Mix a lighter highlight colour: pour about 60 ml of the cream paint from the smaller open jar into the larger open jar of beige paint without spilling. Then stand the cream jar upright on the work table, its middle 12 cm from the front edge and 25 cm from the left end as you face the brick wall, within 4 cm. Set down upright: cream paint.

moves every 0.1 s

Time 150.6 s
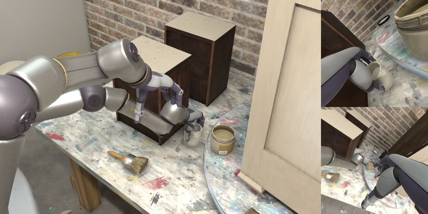C539 R494650437500600501571500570105t516488636i528615637m505616638r482616634 L532748515505599512441513420079t517493638i527400639m506396638r483394634

L500517500m500499500
L500510500
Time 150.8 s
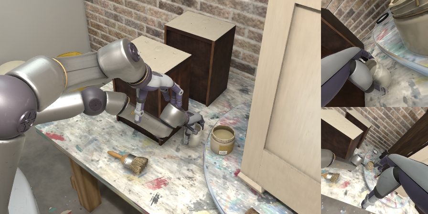C539 R494650437500600501571500570105t516488636i528615637m506616638r482616634 L532751515505599512441513420089t517501637i527396639m505395638r483394634

hold
L500501500t500501500
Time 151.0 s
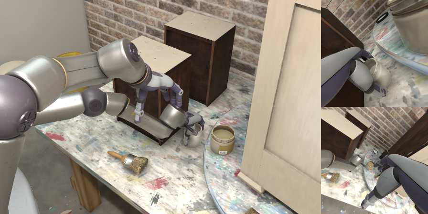C539 R494650437500600501571500570105t516488636i528615637m505616638r482616634 L532752515505599512441513420092t516503637i527395638m505395638r483394634

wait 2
Li500499500m500501500
Lt500494500i500505500m500506500r501506500
Lt500489500i499511500m500512500r501512500
